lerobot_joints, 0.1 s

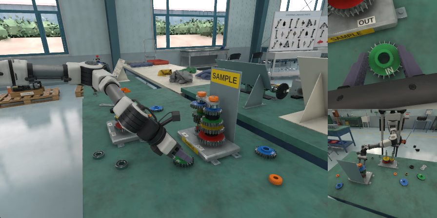R joints -2 84 103 97 143 75 -94, 742 -417 33, 67 -18 -72, -25 -97 1, 52. Torso joints 639. Base. Camera 382 -800 389, 56 75 -35, 79 -61 -3
{"j1.pos": -1.7, "j2.pos": 84.3, "j3.pos": 103.4, "j4.pos": 97.0, "j5.pos": 143.2, "j6.pos": 75.2, "j7.pos": -93.7, "grip.pos": 48, "t1.pos": 639.4, "forward.pos": 0.0, "left.pos": 0.0, "turn_left.pos": 0.0}

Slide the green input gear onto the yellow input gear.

{"j1.pos": -1.6, "j2.pos": 84.2, "j3.pos": 103.4, "j4.pos": 96.9, "j5.pos": 143.1, "j6.pos": 75.4, "j7.pos": -93.9, "grip.pos": 11, "t1.pos": 639.4, "forward.pos": 0.0, "left.pos": -0.1, "turn_left.pos": 0.0}
